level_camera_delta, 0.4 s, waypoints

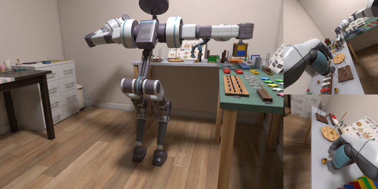R 547 167 2050, -4 100 4, -63 -5 78, 32, tips 21 31 154, 33 84 154, 9 84 154. L 17 -57 2229, 37 93 -6, -92 38 12, 32, tips 21 -32 153, 30 -84 155, 6 -84 154. Base. Camera 1032, -1 26 97, 100 2 0

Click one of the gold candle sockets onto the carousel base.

R507500499500500499499t500500500i500499501m500499501 L500500501500500500499t500501500i500501500 B500500500
